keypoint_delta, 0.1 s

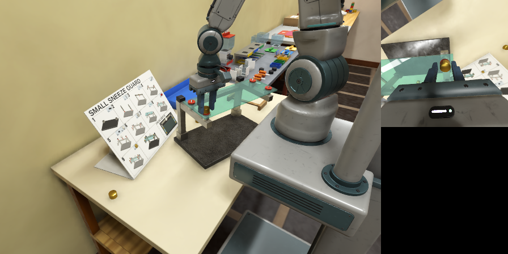R 45 388 685, -3 100 3, -82 0 -57, 34. Base. Camera 630, -1 56 83, 100 2 0

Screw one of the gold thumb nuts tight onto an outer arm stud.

R500500500473500481528500519
